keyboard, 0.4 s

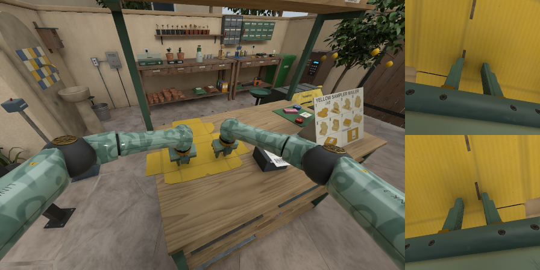R 93 495 487, -8 96 27, 96 0 28, 33. L -93 495 437, -10 96 28, 96 1 29, 33. Base. Head 0 37. Camera 513, 0 60 80, 100 0 0

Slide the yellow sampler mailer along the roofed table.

R> a5 f6 s11 e1 L> a5 f3 s8 e1
